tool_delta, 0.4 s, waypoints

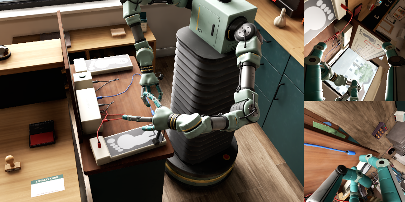R 31 1066 1124, 17 81 -56, 23 -59 -78, 33, tips 0 28 102, 20 11 147, -20 11 146. L -24 891 879, -81 28 52, -59 -42 -69, 142, tips 0 82 147, 71 -41 147, -71 -41 147. Base. Camera 1122, 2 68 73, 100 -3 0

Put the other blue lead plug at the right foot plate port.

R501474537500500501501t500500500i500500500m500500500 L500500500500500500500
